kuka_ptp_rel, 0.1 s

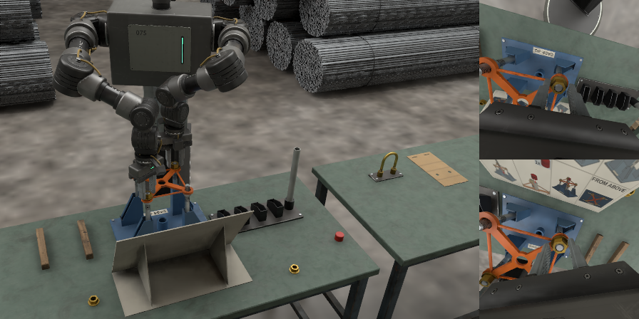R joints 90 -1 -113 83 -67 3 124, 508 -17 237, 0 0 -100, 77 -63 0, 34. L joints 96 -2 -123 126 -59 -13 -126, 328 62 238, 0 0 -100, -36 93 0, 34. Torso joints 915. Base. Camera 1850 148 1230, -84 8 -54, 5 100 7

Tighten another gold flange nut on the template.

R: PTP_REL {A1 0.79, A2 -0.39, A3 -1.71, A4 0.10, A5 1.65, A6 0.99, A7 -11.78}
L: PTP_REL {A1 -0.47, A2 0.23, A3 0.59, A4 -0.31, A5 -0.70, A6 0.23, A7 12.13}
